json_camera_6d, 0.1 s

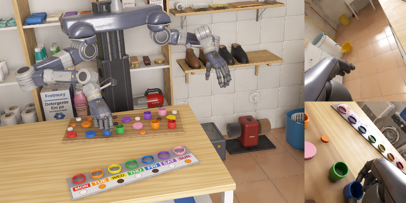R -186 121 1412, 7 91 41, 48 33 -81, 19, tips 17 22 106, 17 68 107, 6 44 72, -10 40 64, -21 39 57. L 292 -94 1596, 7 91 41, -46 -33 82, 96, tips 15 12 123, 21 -106 124, 4 -106 125, -13 -107 122, -28 -104 102. Base. Camera 691, -7 -91 -40
{"right": {"position": [-0.186, 0.121, 1.412], "rotation": [0.873, -0.253, 0.418, 0.484, 0.327, -0.812], "gripper": 0.019, "thumb": [0.017, 0.022, 0.106], "index": [0.017, 0.068, 0.107], "middle": [0.006, 0.044, 0.072], "ring": [-0.010, 0.040, 0.064], "little": [-0.021, 0.039, 0.057]}, "left": {"position": [0.292, -0.094, 1.596], "rotation": [-0.883, 0.246, -0.400, -0.464, -0.333, 0.821], "gripper": 0.096, "thumb": [0.015, 0.012, 0.123], "index": [0.021, -0.106, 0.124], "middle": [0.004, -0.106, 0.125], "ring": [-0.013, -0.107, 0.122], "little": [-0.028, -0.104, 0.102]}, "base": [0.000, 0.000, 0.000]}

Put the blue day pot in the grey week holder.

{"right": {"position": [-0.183, 0.109, 1.400], "rotation": [0.872, -0.253, 0.419, 0.484, 0.326, -0.812], "gripper": 0.004, "thumb": [0.017, 0.028, 0.105], "index": [0.017, 0.062, 0.106], "middle": [0.006, 0.044, 0.069], "ring": [-0.010, 0.040, 0.061], "little": [-0.020, 0.039, 0.054]}, "left": {"position": [0.292, -0.094, 1.596], "rotation": [-0.883, 0.245, -0.400, -0.464, -0.332, 0.821], "gripper": 0.096, "thumb": [0.015, 0.012, 0.123], "index": [0.021, -0.106, 0.124], "middle": [0.004, -0.106, 0.125], "ring": [-0.013, -0.107, 0.122], "little": [-0.028, -0.104, 0.102]}, "base": [0.000, 0.000, 0.000]}
